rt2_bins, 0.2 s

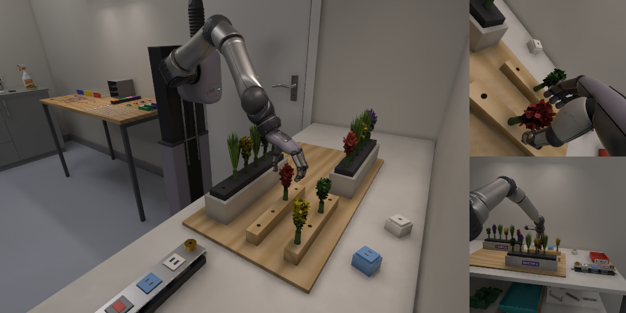R 627 -287 134, -1 0 -100, 100 0 -1, 58, tips 12 4 105, 18 75 105, 3 74 105, -11 75 102. Base. Camera 899 -848 453, -57 71 -41, 79 61 -3

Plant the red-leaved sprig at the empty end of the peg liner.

0 128 128 127 128 128 128 72 128 128 128 128 128 128 128 128 128 128 128 128 128 128 128
